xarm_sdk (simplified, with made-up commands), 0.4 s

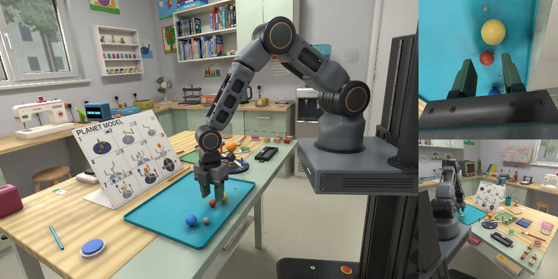R 483 177 52, 0 0 -100, -91 41 0, 40. Base. Camera 349 844 437, 18 -94 -28, -98 -17 -8
arm.set_servo_cartesian([482.6, 176.9, 52.0, -180.0, 0.0, -114.2])
arm.set_gripper_position(366)
base.move(0.0, 0.0, 0.0)

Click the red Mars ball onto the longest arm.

arm.set_servo_cartesian([484.7, 176.4, 28.4, -179.9, 0.1, -114.2])
